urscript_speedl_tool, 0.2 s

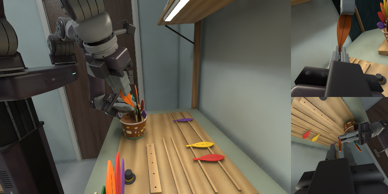R -75 90 387, 13 85 51, -87 -15 47, 24. L -63 168 457, 76 -10 -64, -45 64 -63, 8. Base. Camera 413, -2 30 96, 100 6 0

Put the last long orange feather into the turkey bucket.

speedl(in_tool([-0.002, 0.001, 0.000, 0.01, 0.04, -0.01]), a=5) # right
rq_move(255) # right
speedl(in_tool([0.000, 0.000, 0.000, 0.00, 0.00, 0.00]), a=5) # left
rq_move(255) # left
set_base([0.000, 0.000, 0.00])
